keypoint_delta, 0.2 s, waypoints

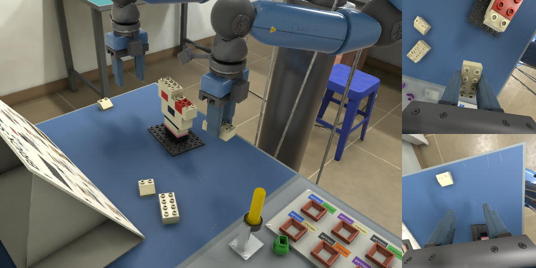R -160 434 820, 1 100 -1, 76 0 65, 52. L 66 405 580, 0 100 0, 63 0 78, 31. Base. Camera 539, 4 59 80, 100 -7 0

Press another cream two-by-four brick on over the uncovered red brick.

R456527509499500500496501504 L472479538481500475517501524 B500500500
